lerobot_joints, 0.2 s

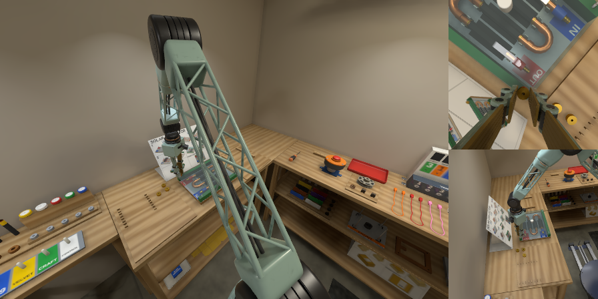R joints 14 44 100 0 37 136, 805 -199 88, 0 0 -100, -50 87 0, 26. Torso joints 158. Base. Camera 43 147 759, 60 -60 -53, -71 -71 0
{"j1.pos": 14.3, "j2.pos": 43.6, "j3.pos": 99.6, "j4.pos": -0.2, "j5.pos": 36.7, "j6.pos": 136.1, "grip.pos": 15, "t1.pos": 158.1, "forward.pos": 0.0, "left.pos": 0.0, "turn_left.pos": 0.0}

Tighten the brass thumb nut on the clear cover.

{"j1.pos": 14.4, "j2.pos": 43.6, "j3.pos": 99.7, "j4.pos": -0.1, "j5.pos": 36.4, "j6.pos": 137.1, "grip.pos": 0, "t1.pos": 158.1, "forward.pos": 0.0, "left.pos": 0.0, "turn_left.pos": 0.0}
